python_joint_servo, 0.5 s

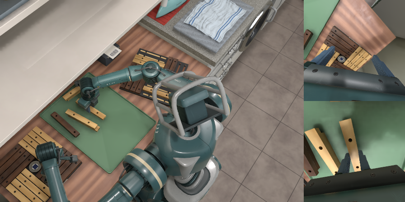R joints 89 -10 -101 47 -83 81 48, 531 86 883, 1 1 -100, 16 -99 0, 25. L joints 8 87 17 116 -81 114 -121, 321 432 1058, 0 0 -100, -53 85 0, 110. Torso joints 371. Base. Camera -206 563 2399, 31 -41 -86, -73 -68 6
right.servo_j([1.551, -0.180, -1.769, 0.827, -1.457, 1.405, 0.834])
right.gripper.move(0.025)
left.servo_j([0.142, 1.527, 0.302, 2.016, -1.411, 1.992, -2.105])
left.gripper.move(0.110)
torso.move(0.371)
base.move(0.000, 0.000, 0.000)

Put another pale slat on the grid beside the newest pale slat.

right.servo_j([1.665, 0.106, -1.748, 1.308, -1.439, 1.434, 0.979])
right.gripper.move(0.000)
left.servo_j([0.142, 1.526, 0.303, 2.016, -1.412, 1.993, -2.105])
